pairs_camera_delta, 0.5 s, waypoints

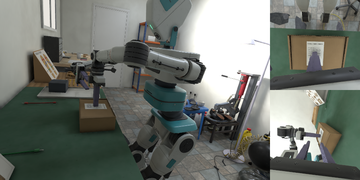R -298 -37 970, 55 49 -68, -24 87 43, 46. L -216 78 855, -12 95 27, 49 30 -82, 0. Base. Camera 422, 12 -95 -27

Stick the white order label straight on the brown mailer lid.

R: position x=-6 y=-30 z=+31 rotation rx=+0.1 ry=-0.3 rz=-0.2 grip=+14 | L: position x=-9 y=-10 z=-7 rotation rx=+0.1 ry=+0.1 rz=-0.1 grip=+1 | base forward=+0 left=+0 turn_left=+0.0
